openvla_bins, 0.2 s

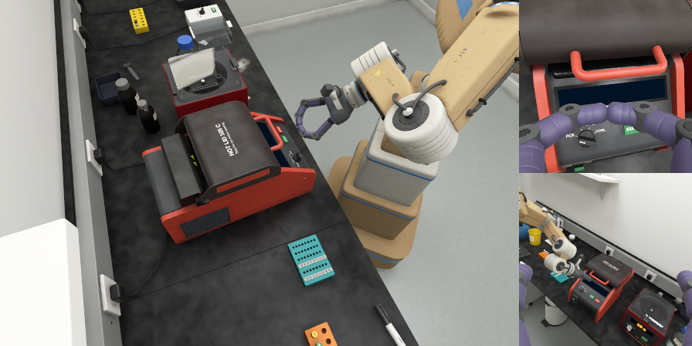R 374 -708 667, -57 78 -26, -82 -56 12, 126, tips 0 -74 146, 0 74 147. L 96 -115 824, -78 41 47, -24 -89 39, 0, tips 0 8 130, 0 -5 130. Camera 878, -1 -53 -85

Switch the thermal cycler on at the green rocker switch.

128 128 128 128 128 128 255 128 128 128 128 128 128 154 140 150 123 129 119 0 128 128 128 128 128 128
